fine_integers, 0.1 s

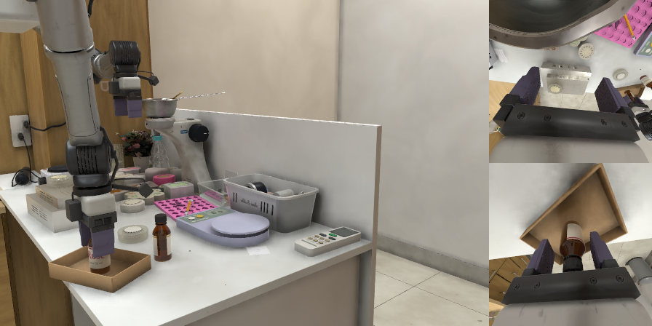R 53 -470 61, 0 0 -100, 0 -100 0, 62. L 308 -40 279, 0 0 -100, 0 -100 0, 94. Camera -186 -1260 364, 60 78 -19, 79 -61 -2
5316,-47015,6117,-31395,59,30,6161,30803,-3960,27870,-31414,-6,2,9400

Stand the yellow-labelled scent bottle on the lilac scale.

5698,-47066,9195,-31406,57,28,6480,30807,-3994,27881,-31417,-7,1,9400
